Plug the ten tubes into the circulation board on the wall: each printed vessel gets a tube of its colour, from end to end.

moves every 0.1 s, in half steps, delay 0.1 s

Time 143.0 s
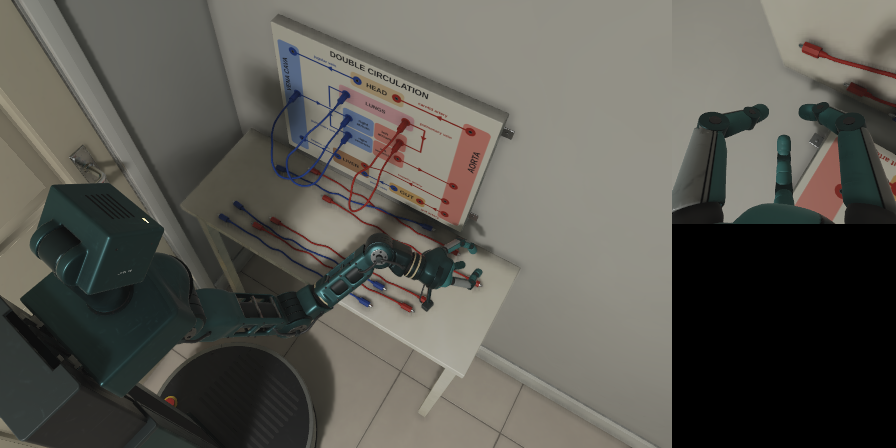C560 R575785388582546534456512589042t500470653i525515653m474515653e468791357

R498512504476498499500
R495526509452494498500
R493530513442492498500
R491528515440494500500
R490524513440496500500
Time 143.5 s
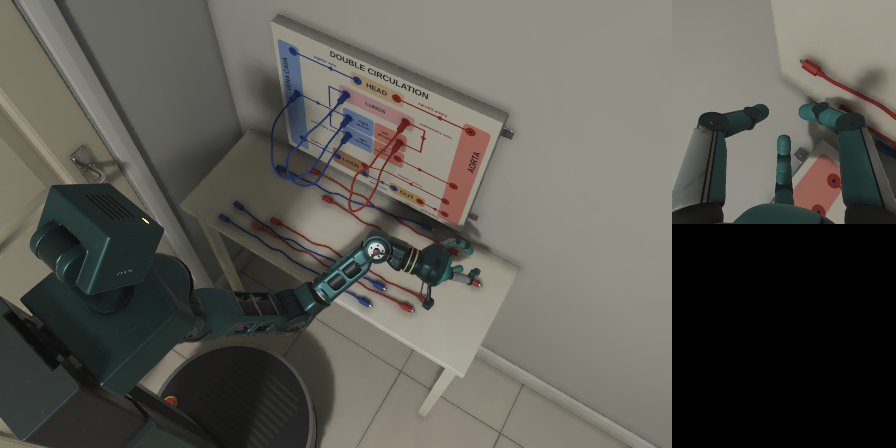C560 R574789389581553524453537580042t500470653i525515653m474515653e466791360

R491522515440496502500
R491522515440496502500
R491520515441496504500
R491520515443496505500
R491522515445496506500
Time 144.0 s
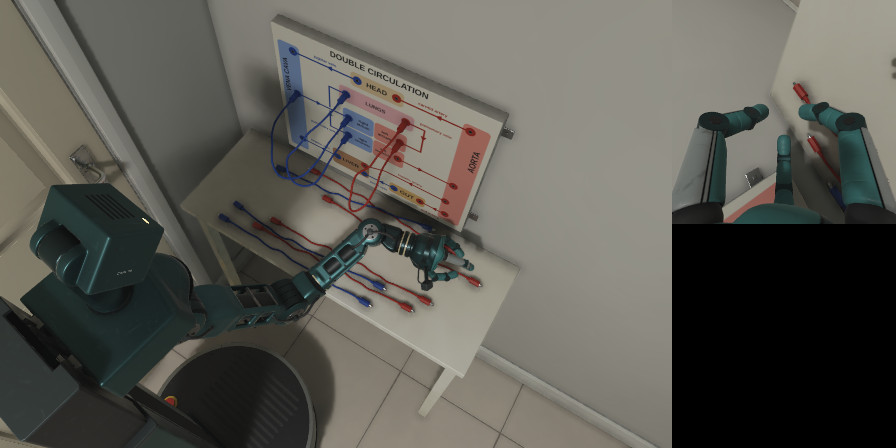C560 R572796392580560491449575542042t500470653i525515653m474515653e465788367

R499526511453498505500
R505530506464498503500
R513532500
R516530495500500500500
R512518493
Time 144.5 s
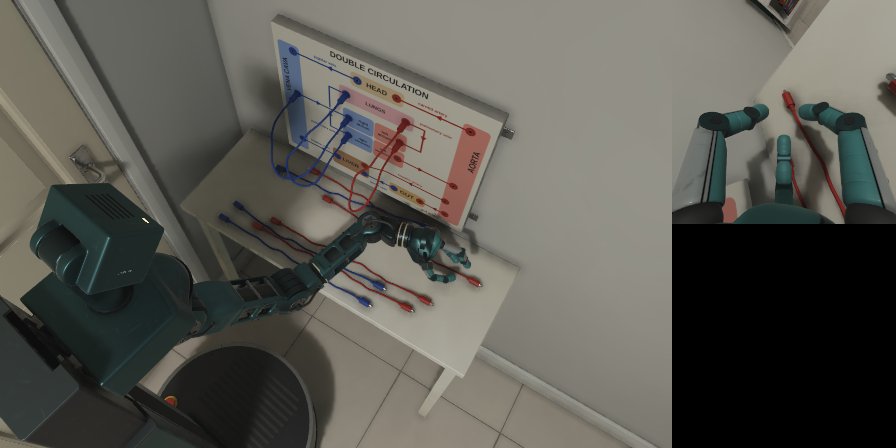C560 R573803394578557474445582516042t500470653i525515653m474515653e467786370

R505508496
hold
hold
R509504498t500503500i497498500m503498500
R516510495t500509500i493496500m505497500
